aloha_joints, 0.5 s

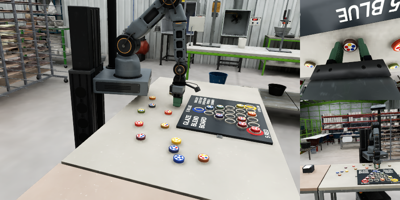R joints 11 36 137 -1 7 4, 342 -55 20, 0 0 -100, -25 -97 0, 43. Torso joints 544. Base. Camera 253 -1229 464, -5 94 -35, 100 7 4
[0.192, 0.634, 2.396, -0.011, 0.114, 0.068, 0.46, 0.544, 0.000, 0.000, 0.000]

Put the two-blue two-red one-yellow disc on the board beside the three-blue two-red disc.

[0.193, 0.605, 2.402, -0.010, 0.136, 0.065, 0.28, 0.544, 0.000, 0.000, 0.000]
